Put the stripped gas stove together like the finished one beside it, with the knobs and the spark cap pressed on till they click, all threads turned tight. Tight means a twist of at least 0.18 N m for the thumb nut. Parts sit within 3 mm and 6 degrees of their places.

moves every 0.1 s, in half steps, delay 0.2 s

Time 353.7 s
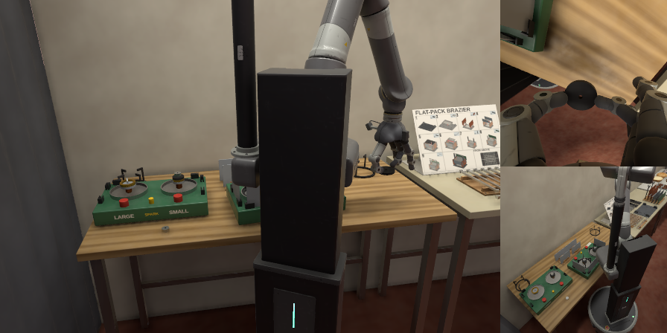C521 R617621554501600501585498552045t500461661i530595676m500528658r470595676e571467531

R406484545
R409490555
R409492556499498503500t500510496m500489496
R406492553
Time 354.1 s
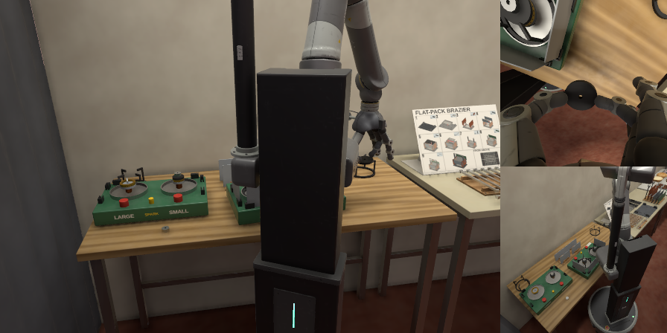C521 R598615560502600501585498552045t500461661i530595676m500528658r470595676e557462525

R404492548
R402494540
R397494533
R395496526
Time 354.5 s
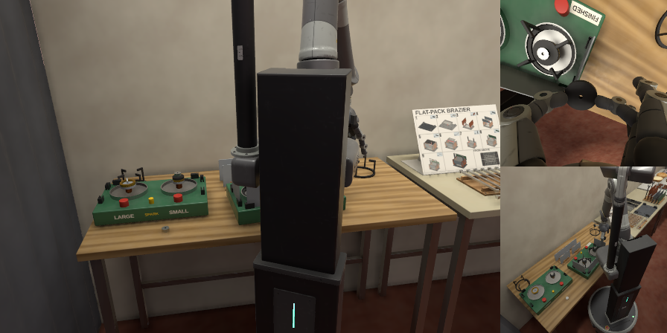C521 R577613572501600500585499553045t500461661i530595676m500529658r470595676e549461525

R394496517501498502500
R394496511
R394496505
R393498496
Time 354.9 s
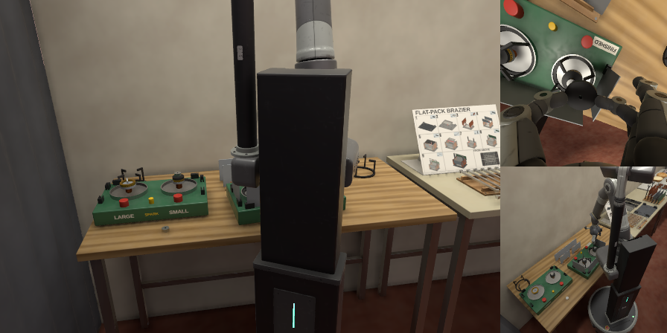C521 R551612578501600500584499554045t500461661i530595676m500529658r470595676e539461524

R393498490
R395498496
R394498505
R393498509
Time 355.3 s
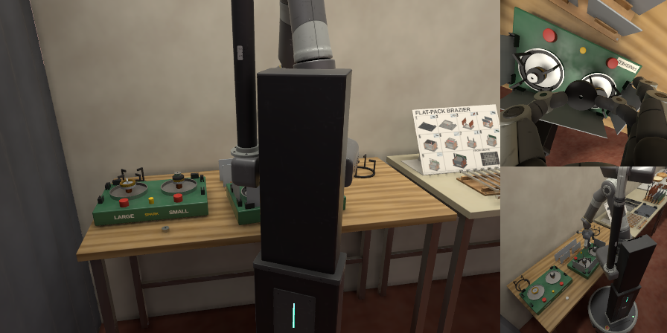C521 R530612578501600500584499554045t500461661i530595676m500529658r470595676e534461522

R393498507499498503500
R394500505
R393500503
R392500499e448516503
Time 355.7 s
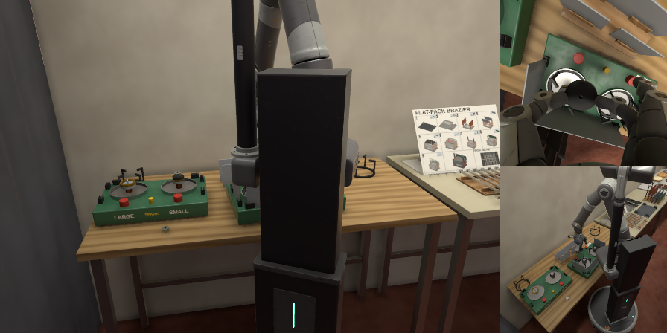C521 R506611579501600500584499554045t500461661i530595676m500529658r470595676e525462524

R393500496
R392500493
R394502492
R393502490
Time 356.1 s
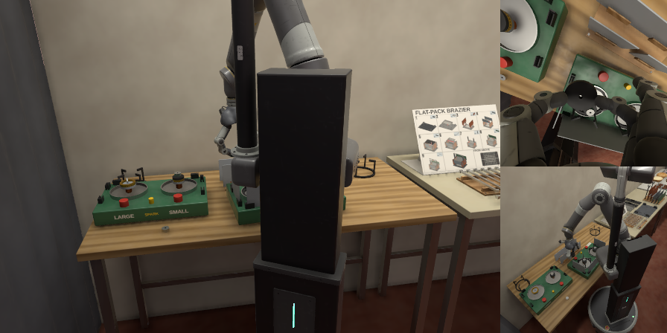C521 R480612579501600500584500554045t500461661i530595676m500529658r470595676e511467526

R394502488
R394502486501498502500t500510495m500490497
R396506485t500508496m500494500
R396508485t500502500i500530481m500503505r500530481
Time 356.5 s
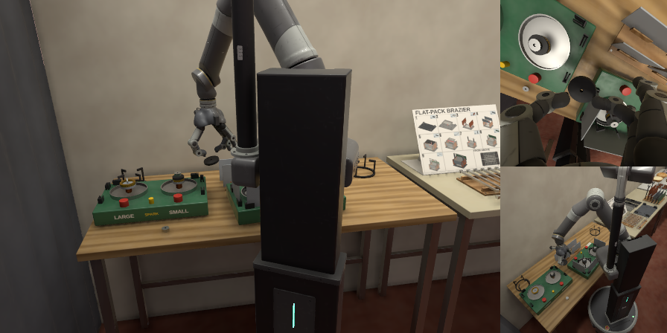C521 R459612577500600500584500554030t500467659i530595676m500521655r470595676e503471526

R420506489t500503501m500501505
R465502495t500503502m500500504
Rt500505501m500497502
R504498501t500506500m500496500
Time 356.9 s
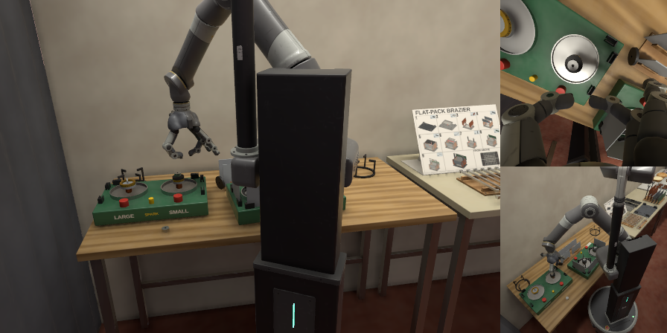C521 R437614574501600500584500555024t500472657i530616664m500519658r470616664e491478526

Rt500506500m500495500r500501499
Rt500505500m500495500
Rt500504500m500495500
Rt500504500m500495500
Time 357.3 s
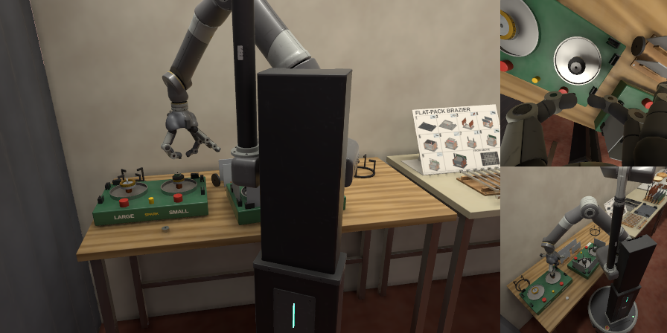C521 R436614574500600500584500555015t500478658i530624657m500516660r470624657e491478526

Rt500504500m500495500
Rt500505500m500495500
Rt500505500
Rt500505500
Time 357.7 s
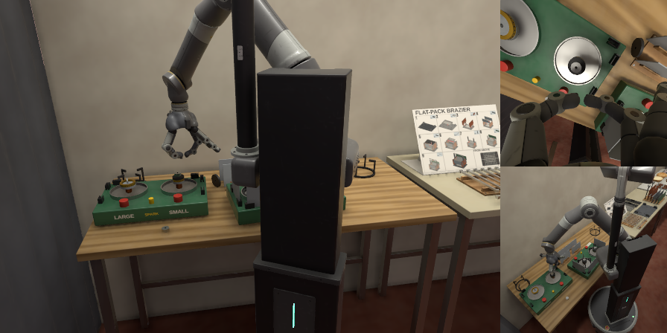C521 R436614574500600500584500555004t500482658i530624657m500510660r470623659e491478526

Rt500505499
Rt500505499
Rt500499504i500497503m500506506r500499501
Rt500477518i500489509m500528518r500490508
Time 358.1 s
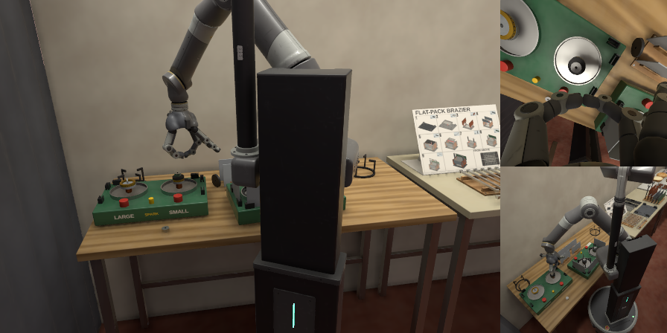C521 R436614574500600500584500555000t500487659i530624657m500508661r470623659e491478526

Rt500445523i500480515m500558521r500478515
Rt500426513i500472517m500559515r500471517
Rt500439502i500480512m500547503r500477512
Rt500463494i500488506m500528496
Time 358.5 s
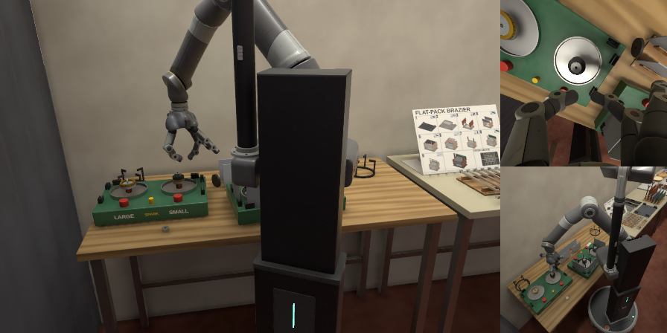C521 R436614574500600500584500555065t500458680i530611668m500546682r470609669e491478526

Rt500484495i500492503m500519495
Rt500493497m500513496r500498501
Rt500500499i500494501m500503498r500496501
R501492504499486498500t500509499i500488500m500490499r500488500
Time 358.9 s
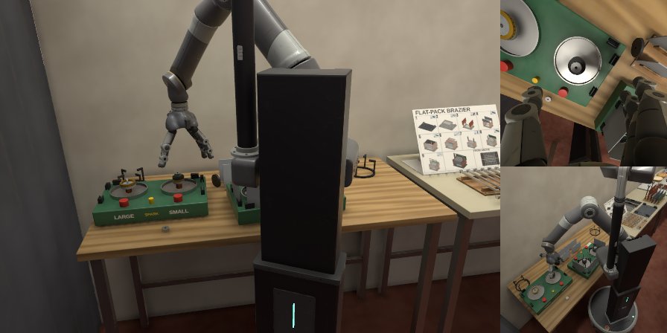C521 R436614574500600500584500555152t500410677i530592678m500585680r470592678e491478526

R505482509499468498500t500511500i500489500r500488500
R511478520499450496500t500511499i500489499m500489499r500489499
R518480528498438494500t500508499i500490499m500489499r500489499
R519484536498432494500t500507500i500489500m500488500r500488500
